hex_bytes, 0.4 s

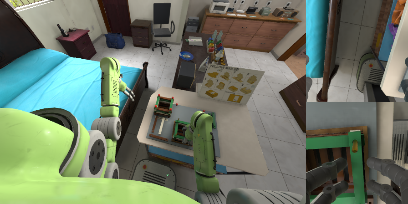R 221 680 199, 0 100 0, -29 0 -96, 27, tips 18 -21 146, 18 21 146, -18 22 147, -18 -21 146. L -213 562 444, 0 100 0, 100 0 -9, 126, tips 18 74 147, 18 -74 147, -18 -74 147, -18 74 147. Base. Camera 776, 0 81 58, 100 0 0

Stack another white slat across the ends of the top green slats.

8A671B5E28087FEAFEC808007F18018008008008008008008007F0800800800800800800800000800800800800800800800800800800800800800800800
